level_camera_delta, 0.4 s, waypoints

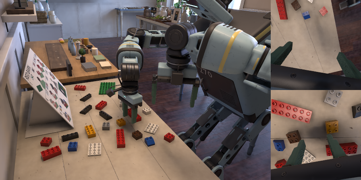R -12 500 755, 0 100 0, -59 0 81, 54. L 129 322 583, 0 100 0, 99 0 -12, 110. Base. Camera 561, 1 44 90, 100 -3 0

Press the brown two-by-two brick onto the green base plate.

R500500500500500500500 L500500500 B499514501
